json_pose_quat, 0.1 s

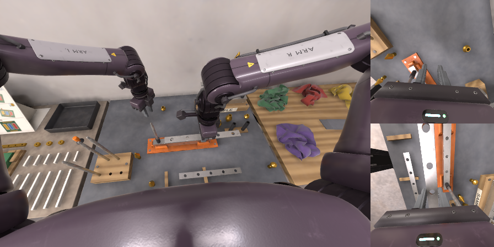R 357 -108 1064, 0 -1 -100, 100 0 0, 28. L 543 136 1022, 0 0 -100, 84 -54 0, 27. Base. Camera 127 -8 1520, 55 -6 -83, -11 -99 0
{"right": {"position": [0.357, -0.108, 1.064], "rotation": [0.001, 0.708, 0.706, -0.003], "gripper": 0.028}, "left": {"position": [0.543, 0.136, 1.022], "rotation": [0.001, -0.878, -0.478, 0.000], "gripper": 0.027}, "base": [0.000, 0.000, 0.000]}

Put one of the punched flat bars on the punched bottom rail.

{"right": {"position": [0.387, -0.074, 1.096], "rotation": [0.000, 0.711, 0.703, -0.003], "gripper": 0.000}, "left": {"position": [0.543, 0.136, 1.023]}}
